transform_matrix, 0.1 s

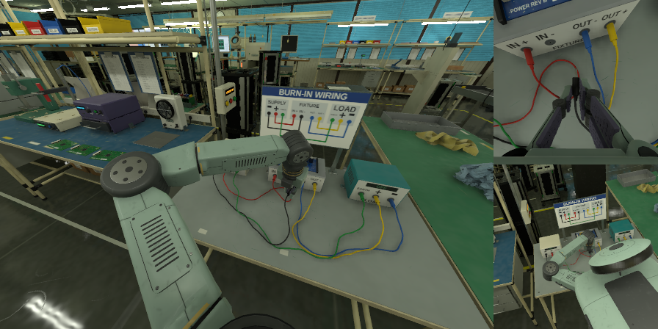R 710 -82 75, 33 -11 -94, -44 -90 -5, 12. Base. Camera 243 13 519, 80 12 -58, 15 -99 0
matrix: 0.839 -0.435 0.327 0.710 -0.425 -0.899 -0.107 -0.082 0.341 -0.049 -0.939 0.075; gripper: 0.012
base: 0.000 0.000 0.000

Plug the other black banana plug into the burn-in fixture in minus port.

matrix: 0.895 -0.276 0.350 0.744 -0.269 -0.961 -0.071 -0.068 0.356 -0.031 -0.934 0.062; gripper: 0.000
